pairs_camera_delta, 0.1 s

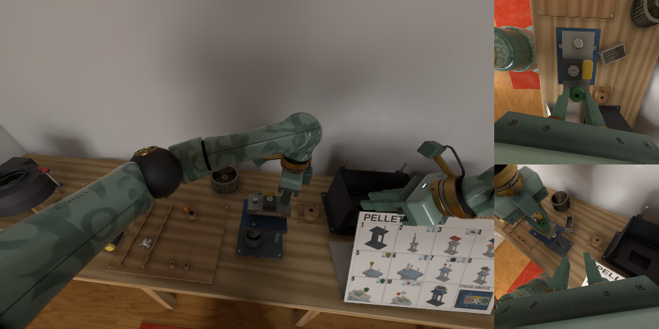R 283 83 429, -40 22 89, 79 -42 46, 27. L 109 89 525, -1 73 68, 29 -65 70, 27. Base. Camera 699, 0 -74 -67

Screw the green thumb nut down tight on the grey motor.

R: position x=+0 y=+0 z=+0 | L: position x=+0 y=+0 z=+1 rotation rx=-0.5 ry=+22.2 rz=+20.2 grip=-10 | base forward=+0 left=+0 turn_left=+0.0
